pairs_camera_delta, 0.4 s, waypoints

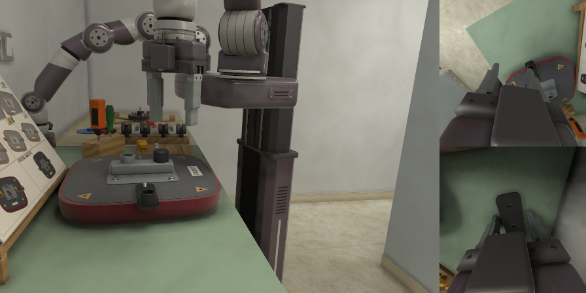R -575 79 1047, -5 97 24, -96 2 -29, 60. L -79 -51 561, -4 97 23, -93 -12 35, 58. Base. Camera 1156, 4 -97 -23

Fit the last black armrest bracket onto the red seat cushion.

R: position x=+0 y=+0 z=+0 rotation rx=-0.2 ry=+0.0 rz=+0.0 grip=-25 | L: position x=+0 y=+0 z=+0 | base forward=+0 left=+0 turn_left=+0.0
